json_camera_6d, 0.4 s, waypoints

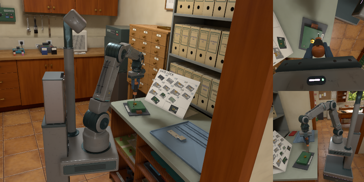R -9 -28 1650, -7 93 35, -80 16 -58, 32. Base. Camera 750, 7 -94 -35
{"arm": {"position": [-0.009, -0.028, 1.650], "rotation": [0.597, 0.319, -0.736, -0.799, 0.159, -0.579], "gripper": 0.032}, "base": [0.000, 0.000, 0.000]}

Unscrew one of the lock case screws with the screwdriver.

{"arm": {"position": [-0.010, -0.024, 1.651], "rotation": [0.954, 0.163, -0.252, -0.292, 0.314, -0.903], "gripper": 0.022}, "base": [0.000, 0.000, 0.001]}
